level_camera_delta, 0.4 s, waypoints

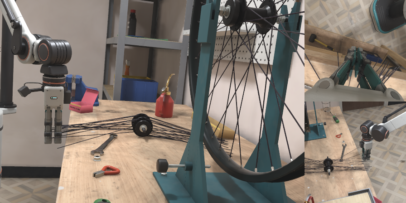R -271 280 939, 1 100 7, -29 -7 95, 5. Camera 275, 1 15 99, 100 -10 0

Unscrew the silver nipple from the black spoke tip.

R498500503429514479495
